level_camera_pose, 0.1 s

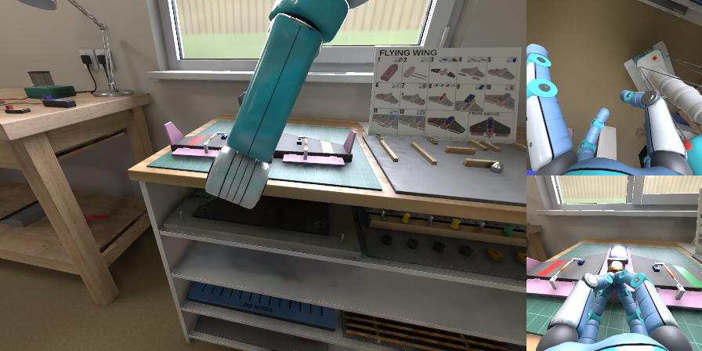R -22 153 477, 6 6 100, 71 70 -8, 0, tips 0 -6 123, 7 0 122, 0 6 123, -6 0 123. L -392 37 22, 0 100 0, 65 0 76, 26, tips 0 20 123, 96 0 108, 0 -19 123, -93 0 111. Base. Head -36 28. Camera 233, 0 46 89, 100 0 0
R494538369506506600571570492000t500500500i500500500m500500500r500500500 L402509255500600500565500576026t500500500i500500500m500500500r500500500 B500500500 E500500

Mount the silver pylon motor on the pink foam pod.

R494539369t501514491i483498490m502478484r512498493 Lr497500497 E501500
